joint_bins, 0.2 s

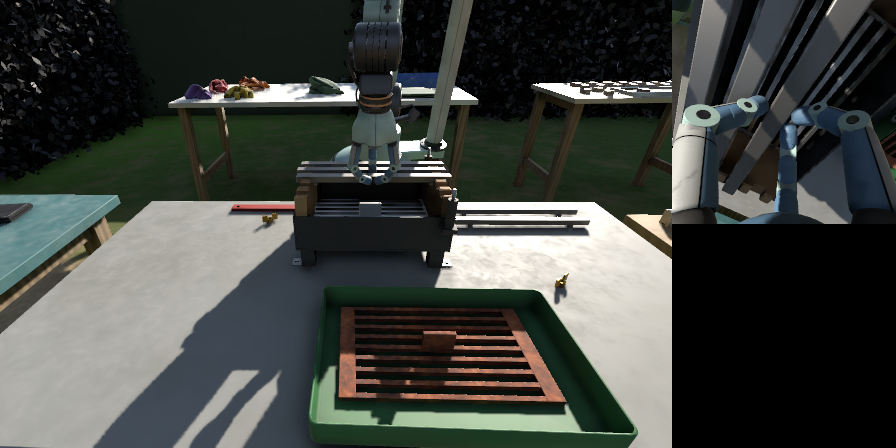R joints 15 2 116 3 61 -8, 324 -88 170, -16 3 -99, 97 -15 -17, 21, tips 0 -26 146, 10 11 141, -10 11 141. Torso joints 163. Base. Camera 996 -228 451, -86 8 -50, 10 99 -2

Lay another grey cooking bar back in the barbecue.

128 122 123 128 140 129 41 128 128 128 131 129 129 125 129 129 128 128 128 128
